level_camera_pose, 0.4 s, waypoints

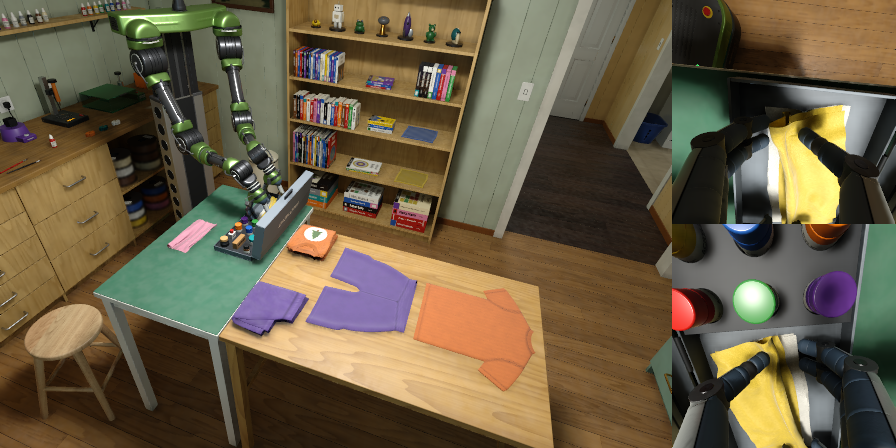R -290 1062 1496, 0 100 0, -94 0 33, 31, tips 0 -24 146, 12 23 146, -12 23 146. L -245 1062 1661, 0 100 0, 94 0 -33, 30, tips 0 24 146, 12 -23 146, -12 -23 146. Base. Camera 1895, 3 58 81, 100 -6 0
R427766624500600500406500533031t500500500i500500500m500500500 L439766665500600500594500467030t500500500i500500500m500500500 B500500500

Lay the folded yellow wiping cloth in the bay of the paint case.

R429765625506600498406507533031m500501500 L438765662506600498594493467031
